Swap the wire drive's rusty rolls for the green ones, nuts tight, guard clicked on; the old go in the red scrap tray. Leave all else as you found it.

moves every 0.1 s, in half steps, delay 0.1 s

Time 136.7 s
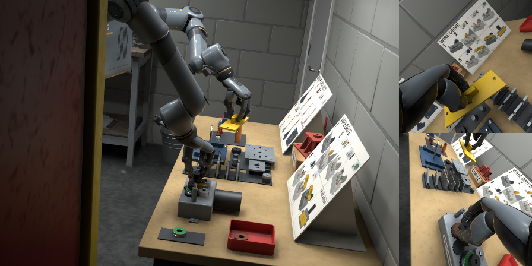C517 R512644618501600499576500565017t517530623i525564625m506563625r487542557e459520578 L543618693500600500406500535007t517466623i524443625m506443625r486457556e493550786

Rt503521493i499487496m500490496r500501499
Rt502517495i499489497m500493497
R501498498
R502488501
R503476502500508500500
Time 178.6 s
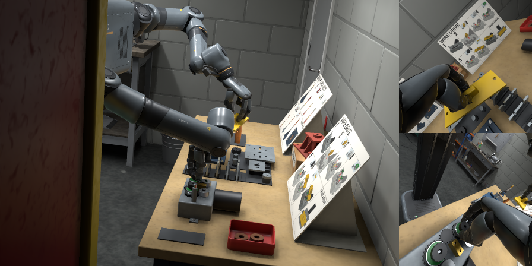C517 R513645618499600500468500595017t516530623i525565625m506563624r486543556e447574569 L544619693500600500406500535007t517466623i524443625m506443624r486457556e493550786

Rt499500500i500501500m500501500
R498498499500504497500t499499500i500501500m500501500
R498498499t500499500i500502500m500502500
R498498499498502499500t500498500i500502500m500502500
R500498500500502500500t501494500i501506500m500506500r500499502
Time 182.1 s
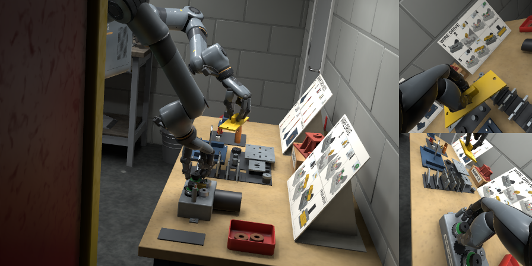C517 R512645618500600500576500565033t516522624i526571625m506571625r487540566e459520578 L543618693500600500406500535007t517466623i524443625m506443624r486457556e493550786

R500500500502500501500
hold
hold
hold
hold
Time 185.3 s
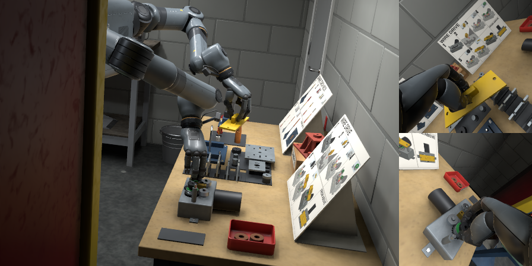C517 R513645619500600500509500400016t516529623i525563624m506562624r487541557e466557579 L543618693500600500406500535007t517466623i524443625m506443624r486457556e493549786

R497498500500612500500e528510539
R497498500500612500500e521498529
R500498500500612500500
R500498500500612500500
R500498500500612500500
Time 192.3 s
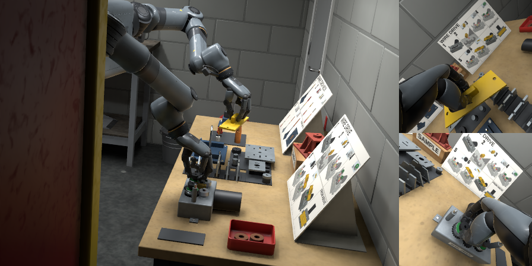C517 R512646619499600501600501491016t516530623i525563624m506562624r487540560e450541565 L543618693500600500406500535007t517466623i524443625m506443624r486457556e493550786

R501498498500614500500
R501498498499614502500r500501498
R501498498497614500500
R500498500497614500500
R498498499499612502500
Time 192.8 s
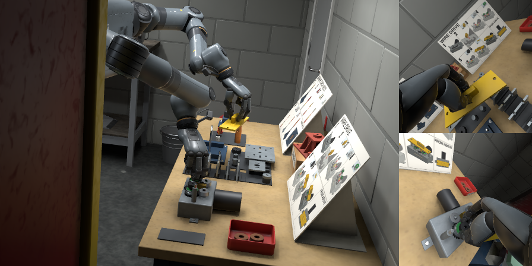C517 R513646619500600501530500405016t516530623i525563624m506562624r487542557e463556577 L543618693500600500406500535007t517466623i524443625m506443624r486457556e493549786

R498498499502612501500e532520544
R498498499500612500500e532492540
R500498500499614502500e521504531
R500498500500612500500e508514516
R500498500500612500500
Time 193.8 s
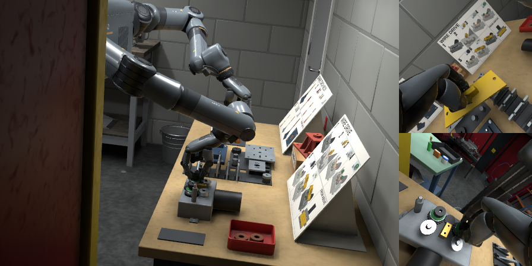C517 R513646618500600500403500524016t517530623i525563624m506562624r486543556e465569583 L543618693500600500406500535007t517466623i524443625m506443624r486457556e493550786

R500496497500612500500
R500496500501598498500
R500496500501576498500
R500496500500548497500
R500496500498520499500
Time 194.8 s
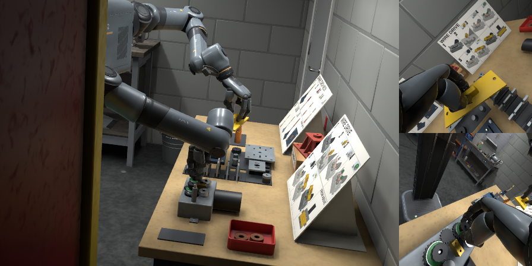C517 R513646618500600500468500595015t513531623i525563624m506562624r486543556e447573569 L543618693500600500406500535007t517466623i524443625m506443624r486457556e493549786

Rt499499500i500501500m500501500
Rt500499500i500501500m500501500
Rt500499500i500502500m500501499
Rt500497499i500503499m500503499
Rt502493500i501507499m500507499r500498504
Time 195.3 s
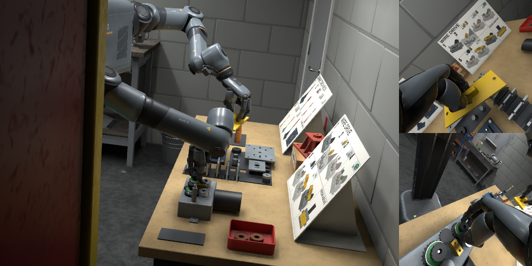C517 R513645618500600500468500595021t512528623i525566625m506564625r486543556e447573569 L543618693500600500406500535007t517466623i524443625m506443624r486457556e493549786

Rt504494501i501508500m500506500r500497506
Ri500503500m500505500r500498507
Ri500499500r500499506
R499490502t501500500m500502500r500500504
R498476499t501501500r500500503
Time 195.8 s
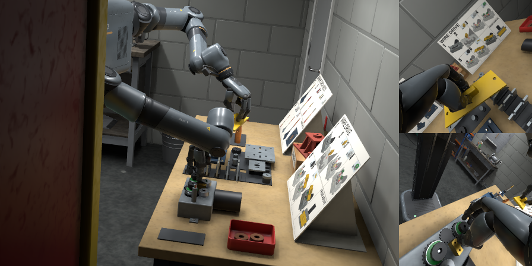C517 R513645618500600500468500595034t515522624i526573624m506571624r487540563e447573569 L543618693500600500406500535007t517466623i524443625m506443624r486457556e493550786

R497454478500494500500 L493498482500498500500
R494434452500486500500m500499500 L484498458500496500500
R492428428500476500500 L476500426500494500500
R490432414500466500500 L468500403500492500500
R489442406500452500500 L464500392500492497500
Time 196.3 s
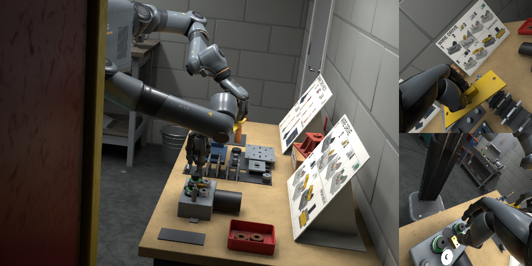C517 R512632609501600500459500591033t516522624i526572624m506571624r487540567e445566565 L540618684500600500405500532007t517466623i524443625m506443624r486457556e498555781

R485450401499436502500 L462498391500492497500e554550396
R482458398499424502500 L461500390498492499500e548542388
R480462397499420502500e518456503 L462500391498490499500e538534383
R482468408499428502500e512446501 L461500393500490500500
R486474426499442502500e512444501 L461498390500492500500
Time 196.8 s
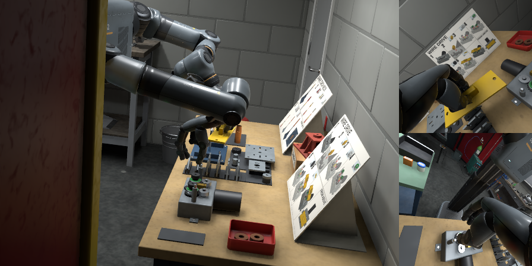C517 R508619583501600501415500553032t516523624i526572624m506571624r487540567e448555564 L531619655501600499403501524007t517466623i524443625m506443624r486457556e512568753

R491486456499464502500e506462502 L461500390498492499500
R497494480 L461500390498492499500
L461500393498492499500
L461500393498492499500
L468518410498492499500e471504403
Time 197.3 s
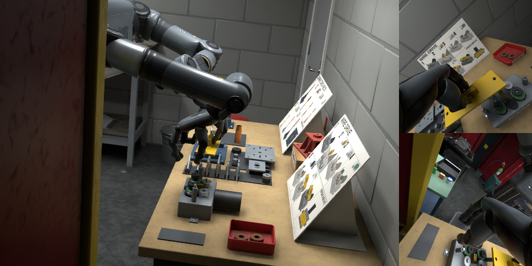C517 R506615572500600500404500527032t516523624i526572624m506571624r487540567e449547564 L521619625502600499401502516007t517466623i524443625m506443624r486457556e512573719

L475542433498494499500e472508431
L487552465
L496548489
L502536501
L503524502
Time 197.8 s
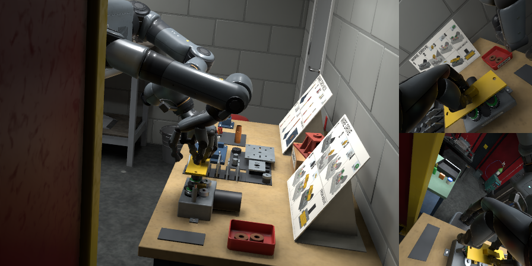C517 R506616572500600500404500527032t516523624i526572624m506571624r487540567e449547565 L515627609503600500401503512007t517466623i524443625m506443624r486457556e506576703

L500512503
L499506502
L500502500
hold
hold
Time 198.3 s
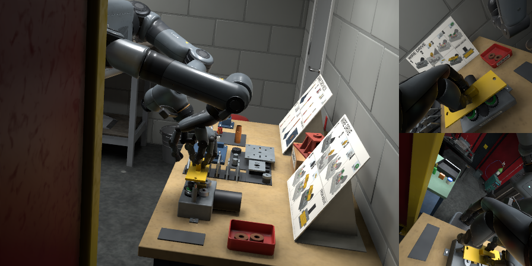C517 R506616572500600500404500527032t516523624i526572624m506571624r487540567e449547565 L515632610503600499401503512007t517466623i524443625m506443624r486457556e505578703

hold
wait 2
R497500500500498500500
hold
hold
L500504500
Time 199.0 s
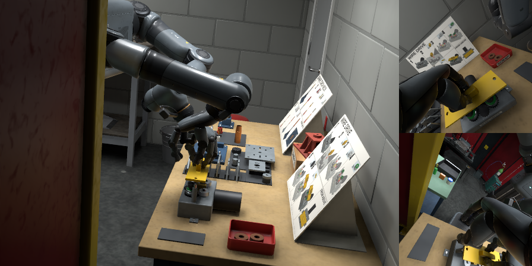C517 R506616572500600500403500526032t516523624i526572624m506571624r487540567e449547564 L516632610503600499401503512007t517466623i524443625m506443624r486457556e505578703

L500508500501500498500
L499510502
L499512502500498497500
L500512500
R500498500 L500510500501500498500
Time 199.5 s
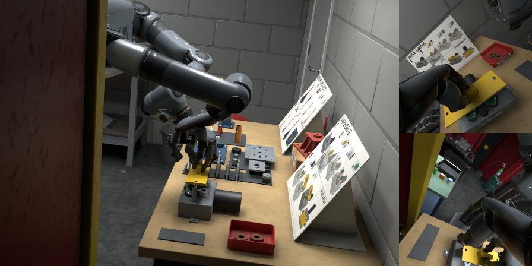C517 R506616572500600500404500526032t516523624i526572624m506571624r487540567e449547564 L516635610504600499401504511007t517466623i524443625m506443624r486457556e505579703

L500506500
L500504500
L500502500
hold
hold
L500504500
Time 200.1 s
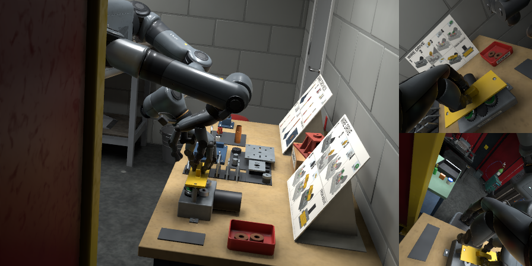C517 R506615572500600500404500526032t516523624i526572624m506571624r487540567e449547564 L516636610504600500401504512007t517466623i524443625m506443624r486457556e504579702

L500508500
L500508500501500498500
L499508502
L499506502
L500508500
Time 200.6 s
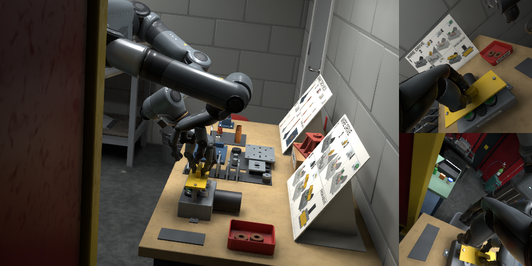C517 R506615572500600500404500526032t516523624i526572624m506571624r487540567e449547564 L516638610505600500401505512007t517466623i524442625m506443625r486457556e504580702

hold
hold
L500504500
L500500500
L500498500
L500496500
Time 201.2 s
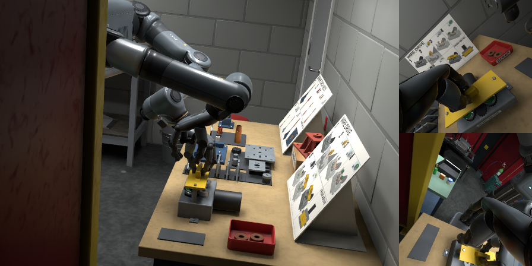C517 R506615572500600500404500526032t516523624i526572624m506571624r487540567e449547564 L516638610505600500401505512007t517466623i524443625m506443625r486457556e504580702

hold
hold
L500500500t502479492i499512495m500510495e503492500
L500502500500500497500t500499500i500501500m500501500
Lt500501500i500499500m500499500
Lt500501500i500498500m500498500
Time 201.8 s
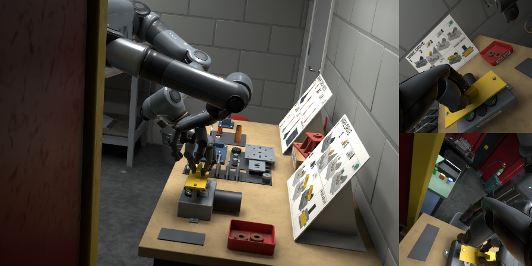C517 R506615572500600500404500526032t516523624i526572624m506571624r487540567e449547564 L516638610506600500401506512010t517468623i525441625m506442625r486457556e504579702

Lt500501499i500498499m500498499
Lt500502500i500498500m500498500
L499502502t500507500i501492500m500492500r500502504
Lr500501505
Lt500503500r500501505
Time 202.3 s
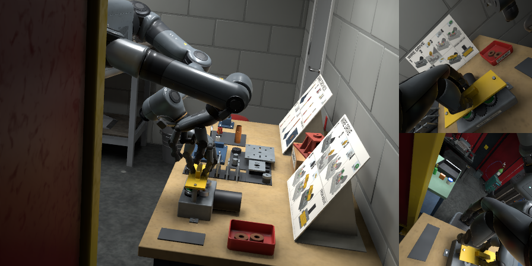C517 R506615572500600500404500526032t516523624i526572624m506571624r487540567e449547564 L516638610506600500401506512021t517473623i525435625m506436625r487458558e504579702

Lr500501506
Rt500494500i501506500m500506500 L500502500
Rt500488500i501511500m500512500 L500508500r500501504
Rt500488500i501511500m500511500 L500512500t500499501i500501500
Lt501499501
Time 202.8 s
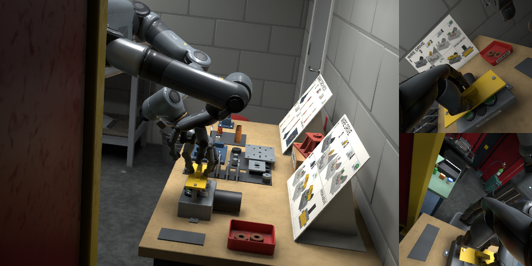C517 R506615572500600500404500526048t516515624i527579624m506579624r487540567e449547564 L515638610506600500401506512026t516475623i525432625m506432625r487459565e504579702

R501502498 L502504501t501499501r500500501
L504492501
L504472501
L499446502
L494428508500498503500
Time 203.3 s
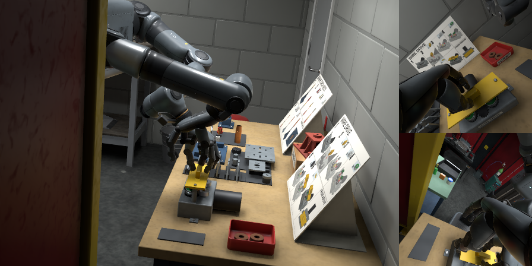C517 R506616572500600500404500526057t516510624i527584624m506583624r487540567e449547564 L516636610506600500401506512024t517473624i525433625m506432625r487459567e504579702

L492412514501498506500t500501500e518470509
L492414517501498506500e520468510
L493426515501498506500
L496444512501498506500
L497464508
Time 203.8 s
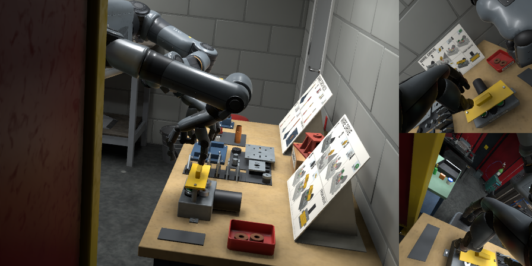C517 R506615572500600500404500526057t516510624i527584624m506583624r487540567e449547564 L514613613501600500400501510025t517474624i525433625m506432625r487459567e508572704

L498480506
L498490503
L499496502499500502500
hold
hold
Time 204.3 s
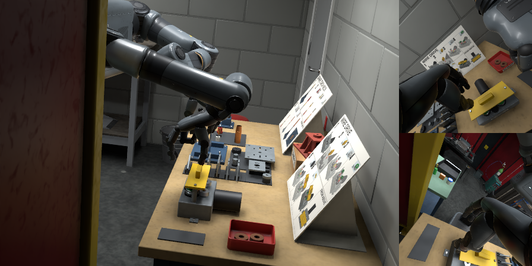C517 R506615572500600500404500526057t516510624i527584624m506583624r487540567e449547564 L513609614500600500400500510025t517474624i525433625m506432625r487459567e509571705

hold
L500500500
hold
hold
hold
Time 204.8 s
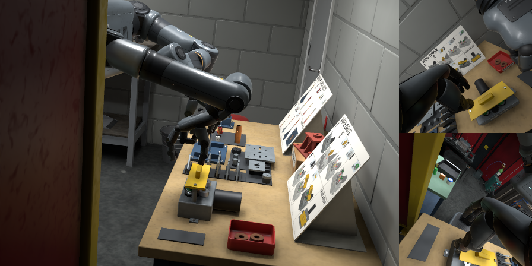C517 R506615572500600500404500526057t516510624i527584624m506583624r487540567e449547564 L513609614500600500400500510025t517474624i525433625m506432625r487459567e509571705

hold
hold
hold
hold
hold
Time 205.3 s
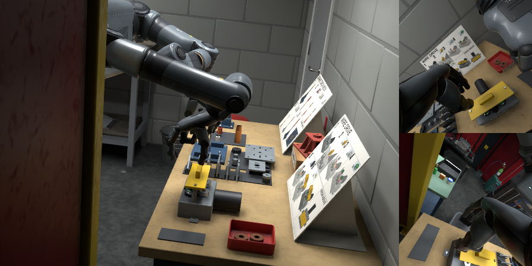C517 R506615572500600500404500526057t516510624i527584624m506583624r487540567e449547564 L513609614500600500400500510025t517474624i525433625m506432625r487459567e509571705

done
